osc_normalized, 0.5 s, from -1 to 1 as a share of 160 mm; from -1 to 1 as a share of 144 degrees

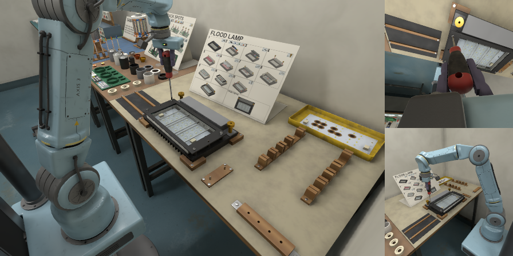R 497 200 218, 0 -1 -100, 48 -88 1, 31. Base. Camera 99 -479 499, 48 63 -61, 78 -63 -3

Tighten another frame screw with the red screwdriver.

[0.091, 0.012, -0.001, -0.002, -0.001, -0.392, 0.30, 0.000, 0.000, 0.000]
